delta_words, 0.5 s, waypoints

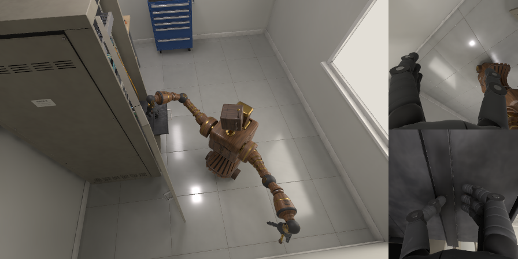R -411 1494 1096, -10 100 -3, 99 10 12, 30, tips 0 -25 145, 23 25 146, 0 23 147, -23 22 147. L 562 1506 121, 0 100 0, -78 0 62, 126, tips 0 76 145, 23 -74 147, 0 -74 147, -23 -74 147. Camera 2438, -1 85 53, 100 1 0

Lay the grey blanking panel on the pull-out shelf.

R right 2 up 13 tipaway 0 open 2t500499500i500498501m500502500r500501500 L right 0
